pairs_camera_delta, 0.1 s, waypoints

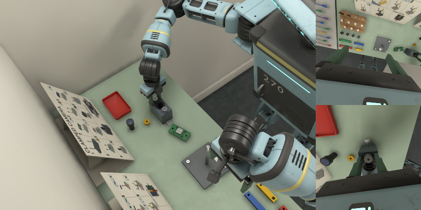R -13 -31 1366, 9 55 83, 72 -61 33, 36. L 194 182 825, 9 55 83, -58 -64 50, 110. Base. Camera 1208, -9 -55 -83

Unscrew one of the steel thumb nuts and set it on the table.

R: position x=+0 y=+0 z=+0 rotation rx=+3.7 ry=+21.7 rz=+32.0 | L: position x=+0 y=+0 z=+0 rotation rx=+0.2 ry=+0.0 rz=-0.1 | base forward=+0 left=+0 turn_left=+0.0
